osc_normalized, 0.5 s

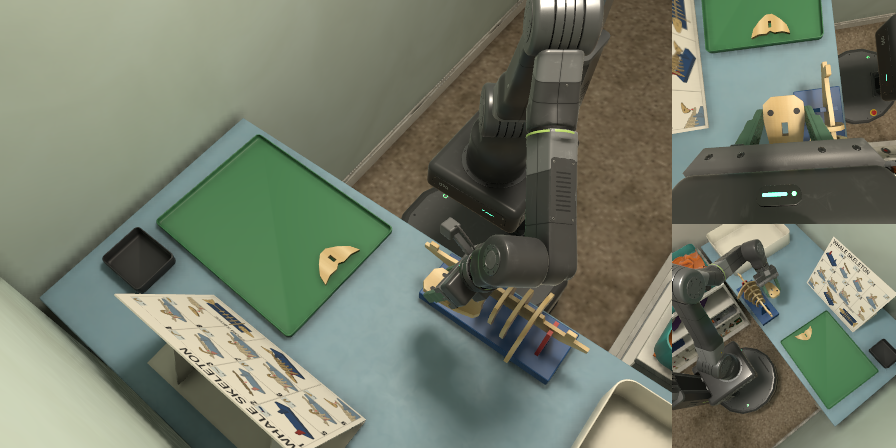R 502 138 173, 3 -46 -89, -100 2 -4, 57. Base. Camera 951 363 1185, -36 -39 -85, -65 75 -7

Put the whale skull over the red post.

[-0.243, 0.686, 0.091, -0.028, -0.107, 0.035, 0.19, 0.000, 0.000, 0.000]
